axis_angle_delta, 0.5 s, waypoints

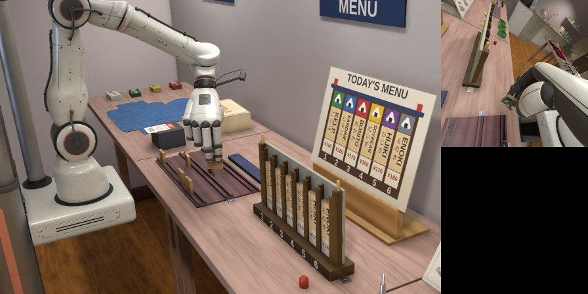R 432 -132 165, -1 1 -100, -45 -89 0, 5, tips 22 53 176, 33 79 178, 9 79 178, -15 61 79, -31 59 72. Base. Camera -73 -1465 732, 34 87 -36, 92 -39 -8

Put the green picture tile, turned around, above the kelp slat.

position: 2.5 -3.3 4.3; rotation: 0.00 0.00 1.00 33.1; gripper: 0.0; thumb: 0.2 1.4 -0.5; index: -0.1 -0.7 -0.2; middle: -0.1 -0.8 -0.3; ring: 0.0 0.1 0.0; little: 0.1 0.0 0.0
base: 0.0 0.0 0.0
